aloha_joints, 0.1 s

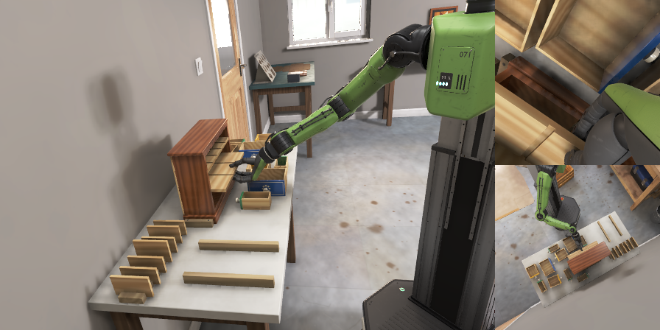R joints -11 49 93 -50 -113, 466 -582 124, 73 -69 0, 0 0 -100, 5, tips 16 34 124, 20 55 125, 5 53 125, -12 56 121. Torso joints 756. Base. Camera 989 427 663, -46 -78 -42, -83 54 -11
[-0.186, 0.849, 1.615, -0.866, -1.969, 0.05, 0.016, 0.034, 0.124, 0.020, 0.055, 0.125, 0.005, 0.053, 0.125, -0.012, 0.056, 0.121, 0.756, 0.000, 0.000, 0.000]

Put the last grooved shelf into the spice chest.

[-0.127, 0.829, 1.542, -0.824, -2.016, 0.01, 0.019, 0.060, 0.113, 0.019, 0.037, 0.117, 0.005, 0.045, 0.121, -0.012, 0.054, 0.120, 0.756, 0.000, 0.000, 0.000]
